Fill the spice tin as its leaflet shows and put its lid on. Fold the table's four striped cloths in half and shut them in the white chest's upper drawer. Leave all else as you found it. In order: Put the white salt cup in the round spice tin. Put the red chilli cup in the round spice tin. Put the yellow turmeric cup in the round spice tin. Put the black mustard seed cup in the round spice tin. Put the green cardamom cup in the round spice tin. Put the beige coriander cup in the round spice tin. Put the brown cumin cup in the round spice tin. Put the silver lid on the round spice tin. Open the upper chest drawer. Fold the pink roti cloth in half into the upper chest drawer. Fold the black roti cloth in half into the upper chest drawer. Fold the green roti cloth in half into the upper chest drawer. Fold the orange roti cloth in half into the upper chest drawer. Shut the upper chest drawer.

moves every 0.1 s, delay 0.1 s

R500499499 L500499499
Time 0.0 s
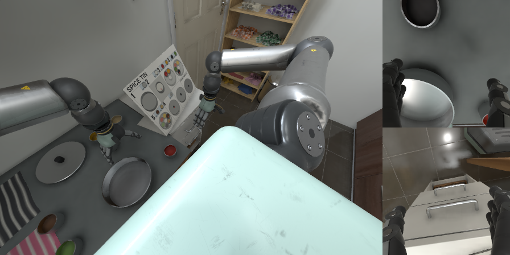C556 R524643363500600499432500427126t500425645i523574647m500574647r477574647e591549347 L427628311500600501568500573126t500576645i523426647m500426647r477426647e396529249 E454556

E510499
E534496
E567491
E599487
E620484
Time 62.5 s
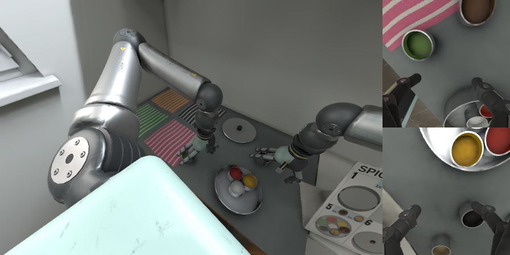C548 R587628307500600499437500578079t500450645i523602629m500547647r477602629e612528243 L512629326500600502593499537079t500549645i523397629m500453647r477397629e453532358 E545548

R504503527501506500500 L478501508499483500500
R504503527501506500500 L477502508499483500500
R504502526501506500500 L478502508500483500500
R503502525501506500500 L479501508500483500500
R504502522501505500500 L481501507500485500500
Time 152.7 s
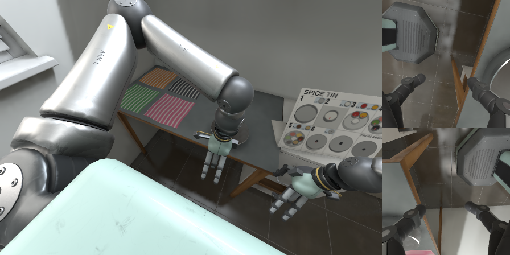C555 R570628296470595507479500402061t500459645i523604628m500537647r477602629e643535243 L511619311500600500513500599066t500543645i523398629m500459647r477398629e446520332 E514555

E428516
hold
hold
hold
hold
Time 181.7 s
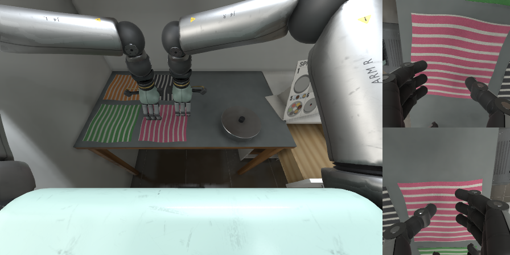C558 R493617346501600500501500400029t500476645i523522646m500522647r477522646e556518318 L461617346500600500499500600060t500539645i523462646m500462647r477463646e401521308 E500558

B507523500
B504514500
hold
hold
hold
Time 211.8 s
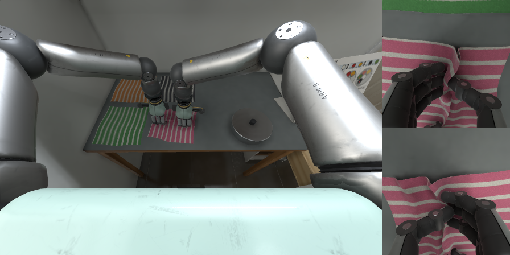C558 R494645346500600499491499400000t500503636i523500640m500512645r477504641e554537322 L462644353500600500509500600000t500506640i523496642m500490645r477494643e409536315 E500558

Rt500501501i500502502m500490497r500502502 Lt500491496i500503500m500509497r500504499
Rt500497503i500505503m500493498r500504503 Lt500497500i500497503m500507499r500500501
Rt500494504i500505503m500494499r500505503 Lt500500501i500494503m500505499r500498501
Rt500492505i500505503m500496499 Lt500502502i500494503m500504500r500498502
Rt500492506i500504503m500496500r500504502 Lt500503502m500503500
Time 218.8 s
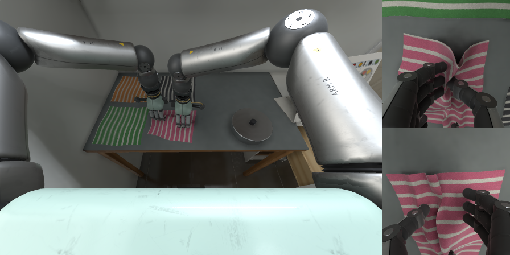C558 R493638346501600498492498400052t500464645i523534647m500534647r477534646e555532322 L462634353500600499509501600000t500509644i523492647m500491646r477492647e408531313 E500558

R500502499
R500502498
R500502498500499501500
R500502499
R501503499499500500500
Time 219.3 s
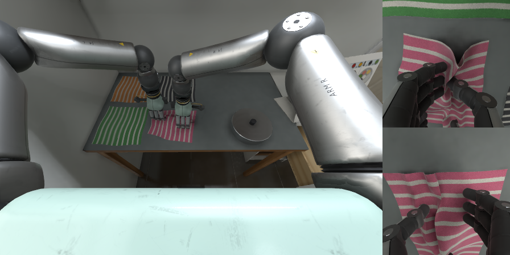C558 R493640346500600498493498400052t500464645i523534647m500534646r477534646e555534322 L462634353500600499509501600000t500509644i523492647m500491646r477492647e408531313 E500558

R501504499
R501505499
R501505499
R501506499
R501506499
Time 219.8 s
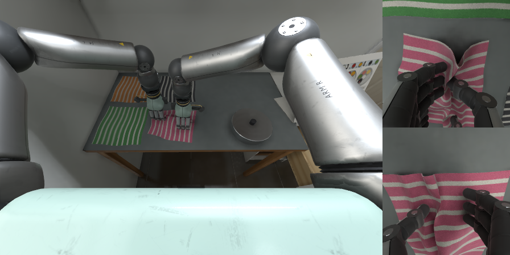C558 R493643346500600497492497400052t500464645i523534647m500534646r477534646e554536322 L462634353500600499509501600000t500509644i523492647m500491646r477492647e408531313 E500558

R501506498
R501506498
R501504499
hold
R500501499
hold
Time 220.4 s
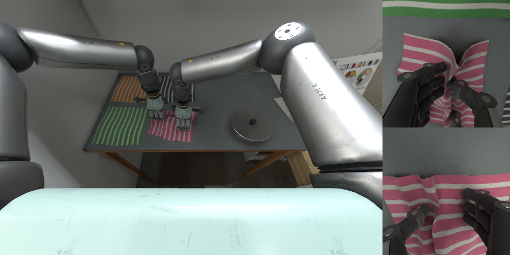C558 R493645346500600497492498400052t500465645i523534647m500534646r477534646e554537323 L462634353500600499509501600000t500509644i523492647m500491646r477492647e408531314 E500558

Rt500499500
hold
Ri500490500m500490500r500490500
Rt500515500i500487500m500487500r500488500
Rt500518500r500488500
hold
R501502498
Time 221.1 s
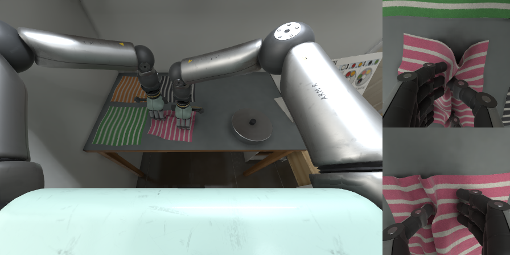C558 R493645346500600498492498400030t500474646i523522647m500522647r477522646e554537322 L462634353500600499509501600000t500509644i523492647m500491646r477492647e408531313 E500558

hold
hold
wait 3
Rt500503499i500490500m500487498r500490500
Rt500521496
Ri500490500m500487498r500490500
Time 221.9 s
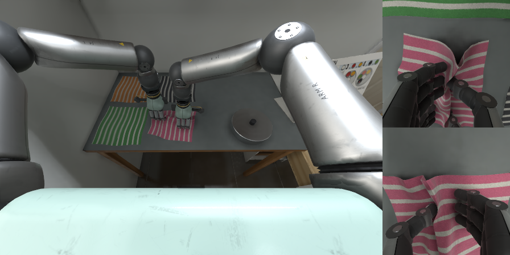C558 R493645346500600498492498400015t500480645i523515647m500513645r477515647e554537322 L462634353500600499509501600000t500509644i523492647m500491646r477492647e408531313 E500558

Rm500490498
hold
hold
hold
hold
hold
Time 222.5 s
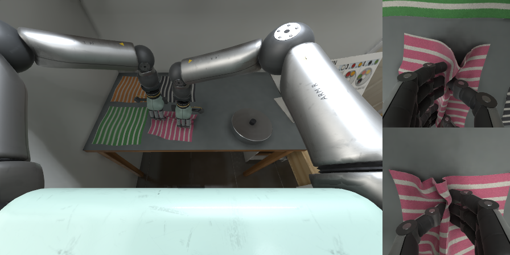C558 R493645346500600497492497400000t500492644i523512647m500510646r477511647e554537323 L462634353500600499509501600000t500509644i523492647m500491646r477492647e408531314 E500558

R501501500
R501500500501500500500
R501498500
R501495500
R501492500e499494499
R501491499501500500500e501493499
R501491498e500494499
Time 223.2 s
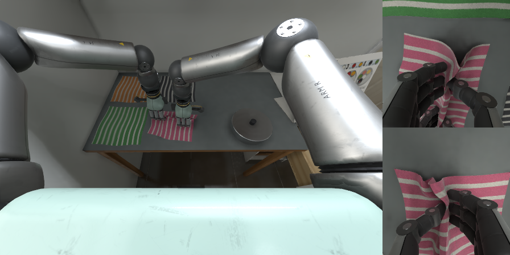C558 R493643346500600498492498400000t500493644i523510647m500510646r477510647e554535322 L462634353500600499509501600000t500509644i523492647m500491646r477492647e408530313 E500558

R501490499501500500500
R501491500
R501491500
R501491499
R501491499501500500500
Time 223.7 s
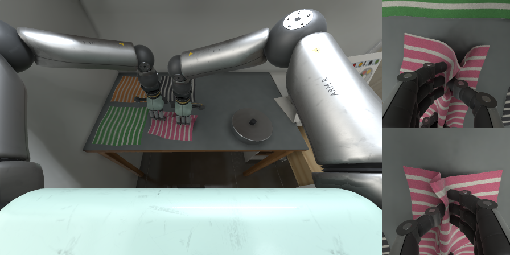C558 R493638346500600499492499400000t500493644i523510647m500510646r477510647e555532321 L462634353500600499509501600000t500509644i523492647m500491646r477492647e408530313 E500558

R501492500
R501493500
R501495499
R501497499
hold
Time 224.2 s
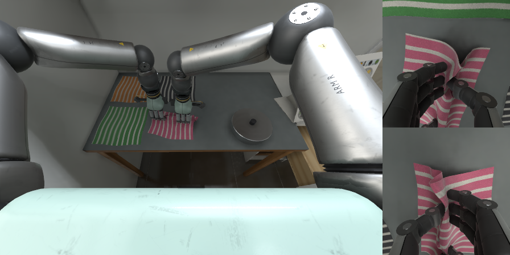C558 R493635346500600499492500400000t500493644i523510647m500510646r477510647e555530321 L462634353500600499509501600000t500509644i523492647m500491646r477492647e408530313 E500558

hold
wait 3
R501497499 L501497499
R501494499501500500500 L500493499
R501490499 L500490498
R501486498501499500500 L500487498501499500500
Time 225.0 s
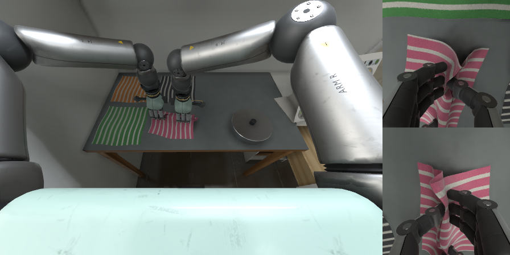C558 R493633346500600500492500400000t500493644i523510647m500510646r477510647e556528321 L461632352500600499509501600000t500509644i523492647m500491646r477492647e407529313 E500558

R502483498501499500500 L500484499e500489497
R502483499 L500482499502499500500
R502483499501500500500 L501482498
R502483499501499500500 L500482498501499500500
R502482499501499500500 L500483498501498500500
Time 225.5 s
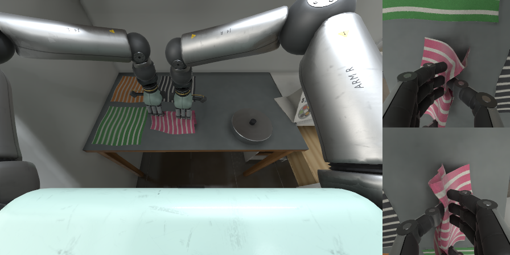C558 R494624346500600502494502400000t500493644i523510647m500510646r477510647e558523320 L461623352500600502507498600000t500509644i523492647m500491646r477492647e406524310 E500558

R502481499502499500500 L500482498502498501500
R502481499503499500500 L501480497503499501500
R502480498504499500500 L502479497504499500500
R502479497505499500500 L501480496505498500500
R503479498506498500500 L501480495506498500500
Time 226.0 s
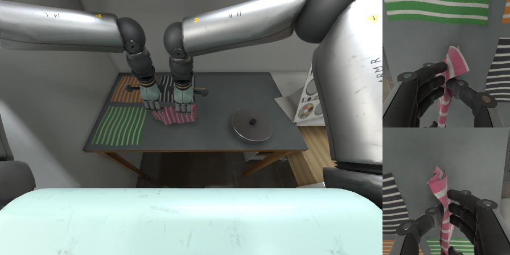C558 R495614346500600508496508400000t500493644i523510647m500510646r477510647e560516317 L461613351500600508504492600000t500509644i523492647m500491646r477492647e403518307 E500558

R503478498506498500500e505484493 L502478495506498500500
R503479498506498500500e503484492 L502478496506498500500e498483491
R502479498506498500500 L501479496506498500500e499478488
R503479497506498500500 L502479495506498500500e498481488
R503479497506499500500 L502480495506498500500e497488491
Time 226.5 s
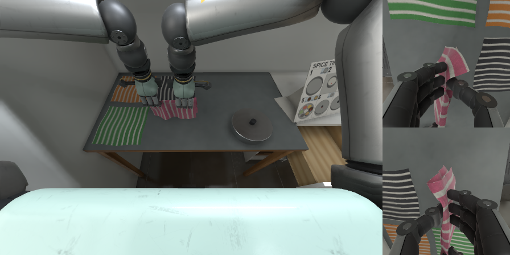C558 R496602346500598520500520402000t500493644i523510647m500510646r477510647e563507313 L462601349500598520500480598000t500509644i523492647m500491646r477492647e401509301 E500558

R502482498505499500500 L502482496505499500500e497492493
R502487499504499499500 L501486497503499500500e498494495
R501492499 L501491498502499500500
R501496499 L501496498
R501498499
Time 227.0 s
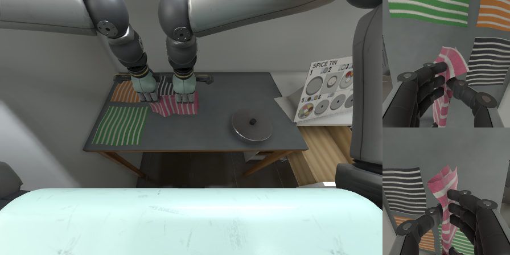C558 R496596346500597525501525403000t500493644i523510647m500510646r477510647e564503311 L462595349500597526499474597000t500509644i523492647m500491646r477492647e400506298 E500558

hold
hold
hold
hold
hold
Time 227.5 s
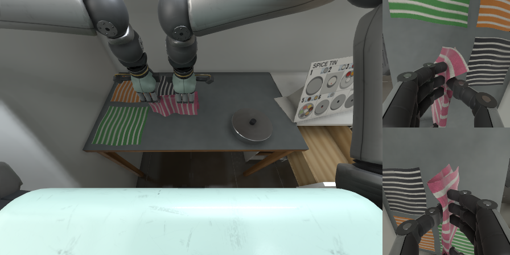C558 R496596346500597525501525403000t500493644i523510647m500510646r477510647e564503311 L462595348500597525499475597000t500509644i523492647m500491646r477492647e400506298 E500558

hold
hold
hold
hold
hold
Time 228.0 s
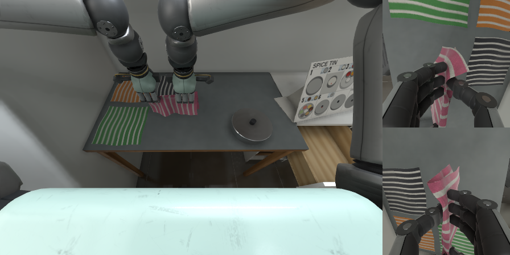C558 R496596346500597525501525403000t500493644i523510647m500510646r477510647e564503311 L462595348500597525499475597000t500509644i523492647m500491646r477492647e400506298 E500558

hold
hold
hold
B500498500
B499493500
B499487500
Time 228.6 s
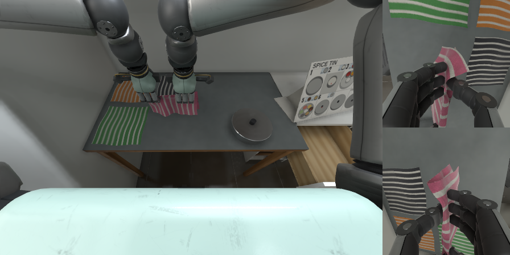C558 R496596346500597525501525403000t500493644i523510647m500510646r477510647e565503311 L462595348500597525499475597000t500509644i523492647m500491646r477492647e401506298 E500558

L503498499 B498481500
R503499499501499501500 L503498499 B497474500
B497468500
B496463501
B496459501
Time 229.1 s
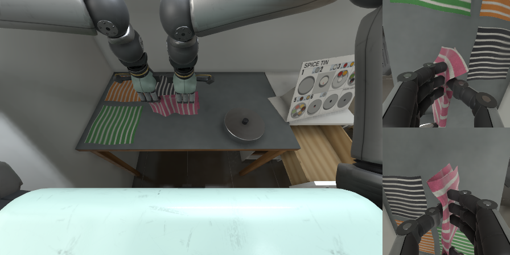C558 R497596346500597526502526404000t500493644i523510647m500510646r477510647e568503311 L463595348500597525499475597000t500509644i523492647m500491646r477492647e403506298 E500558

B495453500
B495449500
B494445500
B494441500
B493436500
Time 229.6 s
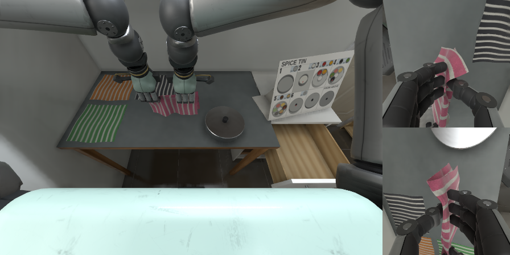C558 R497596346500597526502526403000t500493644i523510647m500510646r477510647e566503311 L462595348500597525499475597000t500509644i523492647m500491646r477492647e401506298 E500558

B493434500
B493431500
B493431501
B493428501
B493427501
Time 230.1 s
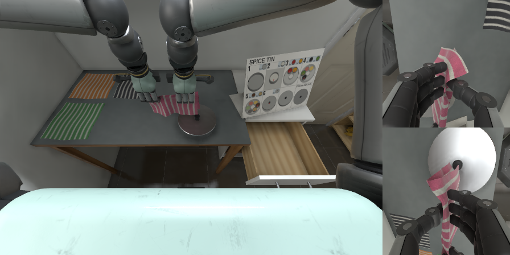C558 R496596346500597526502526403000t500493644i523510647m500510646r477510647e569503310 L462595348500597525499475597000t500509644i523492647m500491646r477492647e404506298 E500558

B493427500
B492427500
B492429500
B493430500
B493432500
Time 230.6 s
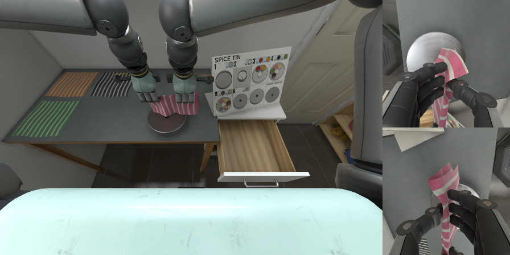C558 R496596346500597526502526403000t500493644i523510647m500510646r477510647e568503310 L462595348500597525499475597000t500509644i523492647m500491646r477492647e403506298 E500558

B493434500
B494437501
B494441501
B494443500
B495448500
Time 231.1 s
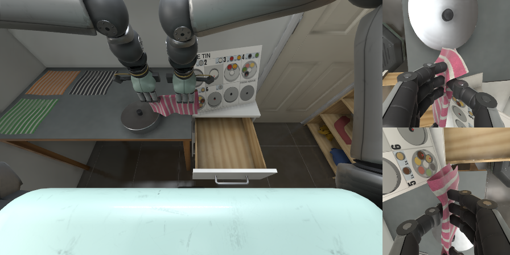C558 R496596346499597526502526403000t500493644i523510647m500510646r477510647e567503310 L462595348499597525499475597000t500509644i523492647m500491646r477492647e402506298 E500558

B495453500
B495458500
B496462500
B497468501
B498474500
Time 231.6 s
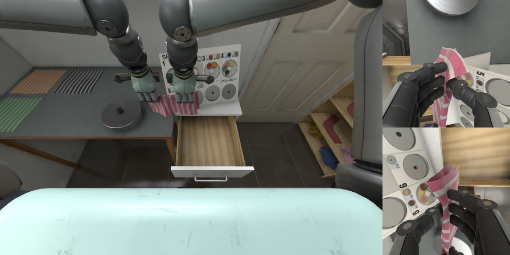C558 R496596346499597526502526403000t500493644i523510647m500510646r477510647e566503311 L462595349499597525499475597000t500509644i523492647m500491646r477492647e401506298 E500558

B498480500
B498485500
B499492500
hold
hold
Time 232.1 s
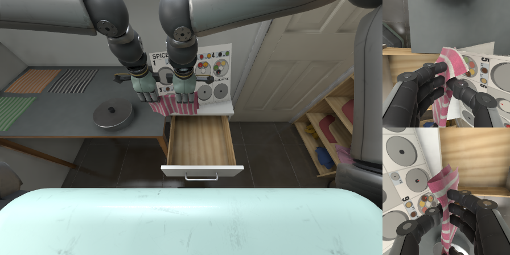C558 R496596346499597526502526403000t500493644i523510647m500510646r477510647e564503311 L462595349499597525499475597000t500509644i523492647m500491646r477492647e399506298 E500558

hold
hold
hold
hold
hold
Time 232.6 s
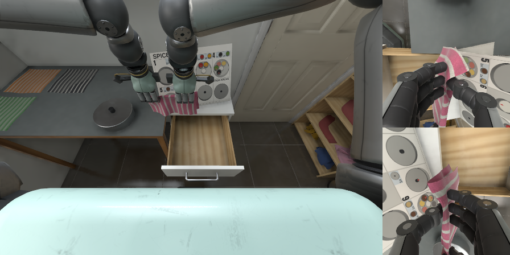C558 R496596346500597526502526403000t500493644i523510647m500510646r477510647e565503311 L462595348500597525499475597000t500509644i523492647m500491646r477492647e400506298 E500558

hold
hold
hold
hold
hold
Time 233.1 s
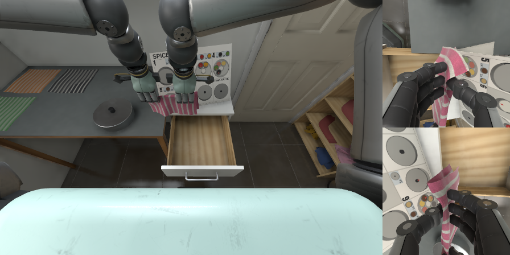C558 R496596346500597526502526403000t500493644i523510647m500510646r477510647e565503311 L462595348500597525499475597000t500509644i523492647m500491646r477492647e400506298 E500558

hold
hold
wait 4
R503500499 L503500499
R509503499 L509503499
R516506499 L516505499
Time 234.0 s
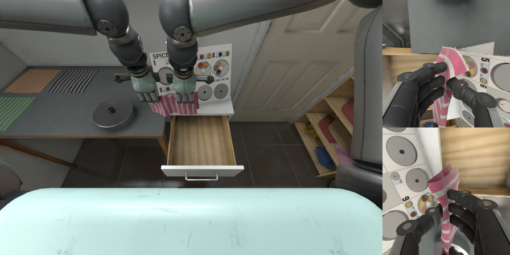C558 R497596346500597526502526404000t500493644i523510647m500510646r477510647e566504311 L463596349500597525498475597000t500509644i523492647m500491646r477492647e401506299 E500558

R524508500 L524508499
R530510500 L529510500
R533512500 L533512500
R534513500500501500500 L534513499
R533512500 L533512499501501500500e531504515
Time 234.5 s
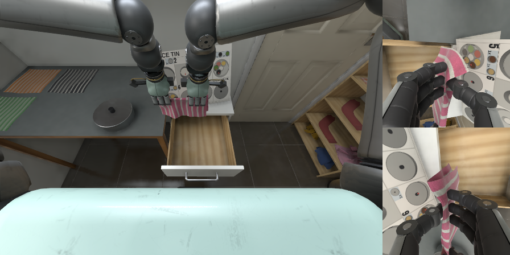C558 R513603346500597526501526403000t500493644i523510647m500510646r477510647e580507311 L478602349499597525498475597000t500509644i523492647m500491646r477492647e414508307 E500558

R532512500 L532512499e532504513
R532513500 L532513499e532507513
R532514500 L531514499e530509512
R527517501500501500500 L527517499
R520521501 L520521500
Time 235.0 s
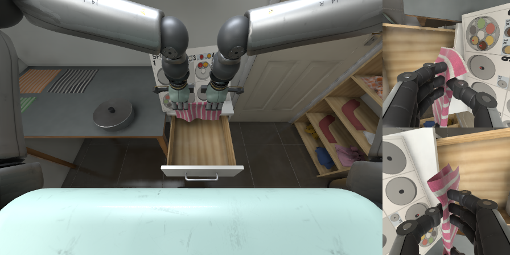C558 R529611347500597526500526403000t500493644i523510647m500510646r477510647e594513308 L495610349499597526499474597000t500509644i523492647m500491646r477492647e430512314 E500558

R511526502e505514504 L510527501500501500500
R504530502e499516508 L503531501
R500533502499500500500e496520510 L500534501
R499534502e494522511 L499534502499500499500
R500534502e494522510 L499534502
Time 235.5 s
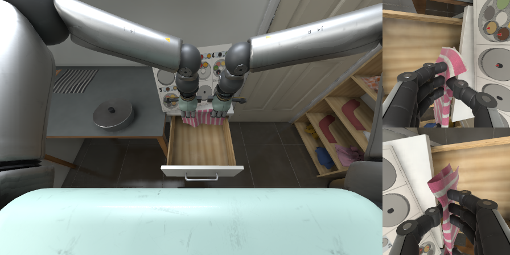C558 R532628349500597525500525403000t500493644i523510647m500510646r477510647e594522312 L498627350500597525500475597000t500509644i523492647m500491646r477492647e436522319 E500558

R500533502500500500500e495520509 L500532501
R500533501 L500532500
R500532500 L499532501500500500500
R500530500 L499531500
R499527500 L499527499
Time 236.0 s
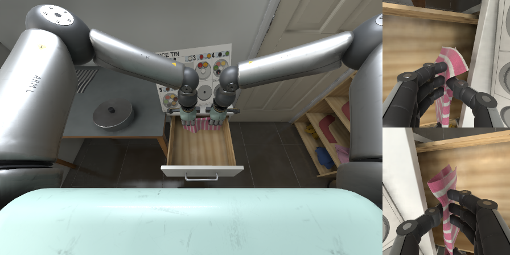C558 R532645349500597524500524403000t500493644i523510647m500510646r477510647e592533316 L498644351500597524500476597000t500509644i523492647m500491646r477492647e439534322 E500558

R500526499 L500526499
R500526499 L500526499
R499525500500500500500 L499525499e508517502
R500524499 L500523499
R500518499e501521501 L500518499
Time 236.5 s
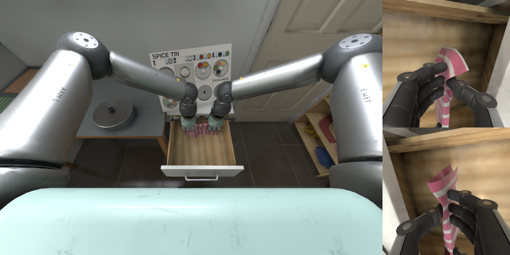C558 R532659350500597524500524403000t500493644i523510647m500510646r477510647e589543319 L498659351499597524500476597000t500509644i523492647m500491646r477492647e442544323 E500558

R500513499e503519500 L499513499
R500507499e502512501 L499507499
R500503499 L500503499
hold
hold
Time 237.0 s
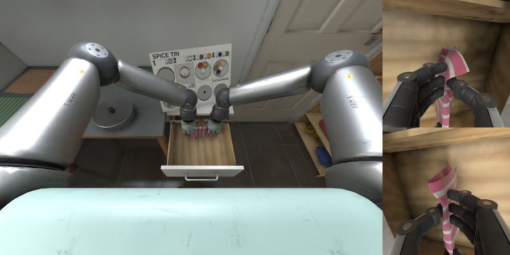C558 R532665349500597524500524403000t500493644i523510647m500510646r477510647e590549318 L498664351500597524500476597000t500509644i523492647m500491646r477492647e442547323 E500558

L499499499
hold
hold
hold
R498499499 L499499500
L498499500
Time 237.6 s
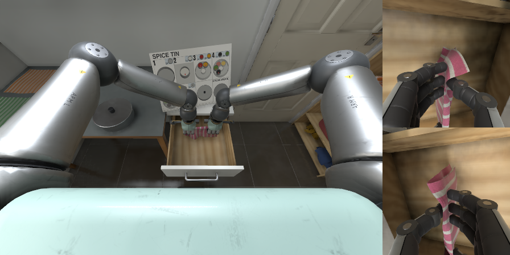C558 R532665350500597524500524403000t500493644i523510647m500510646r477510647e590549318 L498664351500597524500476597000t500509644i523492647m500491646r477492647e442547323 E500558

hold
hold
hold
hold
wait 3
R499500498 L499500497
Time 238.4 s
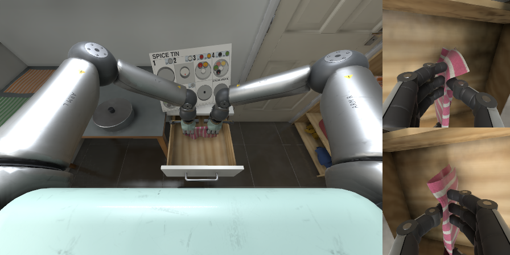C558 R532665349500597524500524403000t500493644i523510647m500510646r477510647e590549319 L498664351500597524500476597000t500509644i523492647m500491646r477492647e442547323 E500558

R499502495 L499502494
R499505491501500500500 L499505491501500500500
R500507489502500500500 L499507489502500500500
R500508487502500500500 L500508486502500500500
R500509485502500500500 L500509485502500500500
